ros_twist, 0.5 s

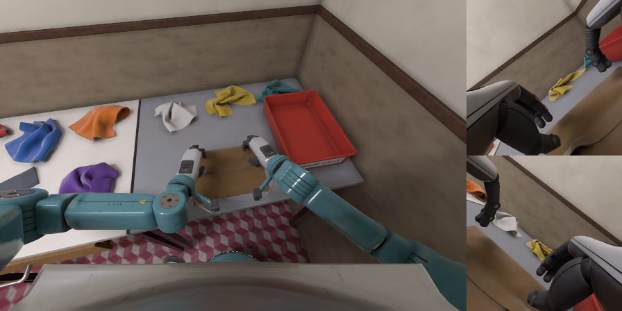R 467 -52 58, 39 26 -88, 84 30 46, 27, tips 15 26 124, 21 68 126, 4 68 125. L 437 100 58, 50 -9 -86, -86 -3 -50, 22, tips 15 -28 125, 21 -65 125, 4 -65 126. Base. Head 0 57. Camera 143 0 555, 54 0 -84, 0 -100 0

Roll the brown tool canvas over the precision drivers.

right_twist: {linear: {x: 0.005, y: 0.029, z: 0.033}, angular: {x: -0.12, y: 0.24, z: -0.03}}
right_gripper: {position: 0.039}
right_thumb: {thumb_x: 0.000, thumb_y: -0.006, thumb_z: 0.000}
right_index: {index_x: 0.000, index_y: 0.004, index_z: 0.000}
right_middle: {middle_x: 0.000, middle_y: 0.007, middle_z: 0.000}
left_twist: {linear: {x: -0.001, y: 0.042, z: 0.028}, angular: {x: 0.03, y: 0.03, z: -0.28}}
left_gripper: {position: 0.022}
left_thumb: {thumb_x: 0.000, thumb_y: 0.000, thumb_z: 0.000}
left_index: {index_x: 0.000, index_y: 0.000, index_z: 0.000}
left_middle: {middle_x: 0.000, middle_y: 0.000, middle_z: 0.000}
cmd_vel: {linear: {x: 0.000, y: 0.000}, angular: {z: 0.000}}
head: {pan: 0.00, tilt: 0.00}
